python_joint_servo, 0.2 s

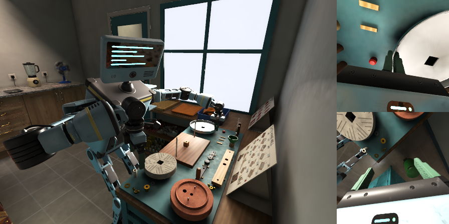R joints 131 57 -82 119 -74 103 4, 420 -259 263, 0 0 -100, 88 -48 0, 110. L joints 119 66 -107 64 -83 75 -93, 526 591 54, 1 0 -100, -100 1 -1, 5. Torso joints 393. Base. Camera 794 -628 651, -49 80 -35, 85 53 1
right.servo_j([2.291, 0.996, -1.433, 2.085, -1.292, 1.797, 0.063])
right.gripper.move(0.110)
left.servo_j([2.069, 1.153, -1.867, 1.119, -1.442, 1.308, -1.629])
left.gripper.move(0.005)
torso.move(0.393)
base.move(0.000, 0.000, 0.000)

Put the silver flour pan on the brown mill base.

right.servo_j([2.293, 0.998, -1.432, 2.085, -1.291, 1.798, 0.061])
left.servo_j([2.150, 1.169, -1.874, 1.151, -1.451, 1.381, -1.613])
left.gripper.move(0.000)
